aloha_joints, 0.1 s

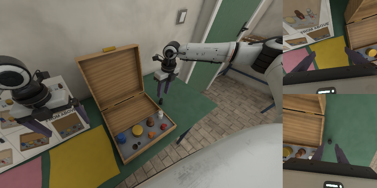R joints 95 57 -103 95 -88 81 -152, 482 -323 99, 0 0 -100, 17 -99 0, 44. L joints 77 38 -71 107 83 -103 66, 438 158 149, 0 0 -100, 0 -100 0, 128. Torso joints 368. Base. Head -24 46. Camera 143 -33 538, 63 -28 -72, -41 -91 0
[1.345, 0.665, -1.239, 1.861, 1.452, -1.802, 1.153, 1.00, 1.662, 0.987, -1.804, 1.657, -1.531, 1.412, -2.648, 0.34, 0.368, 0.000, 0.000, 0.000, -0.419, 0.804]

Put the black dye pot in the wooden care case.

[1.346, 0.663, -1.239, 1.860, 1.452, -1.802, 1.153, 1.00, 1.640, 0.984, -1.810, 1.649, -1.546, 1.389, -2.648, 0.34, 0.368, 0.000, 0.000, 0.000, -0.419, 0.804]
